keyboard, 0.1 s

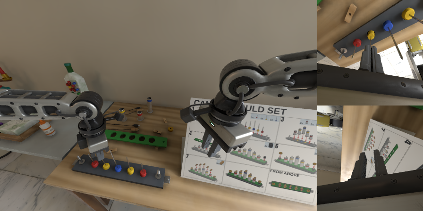R 144 285 188, 0 100 0, -30 0 95, 18. L -207 372 217, -12 99 -8, 58 0 -82, 1. Base. Camera 1246, 0 58 82, 100 0 0

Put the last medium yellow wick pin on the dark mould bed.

L> z16
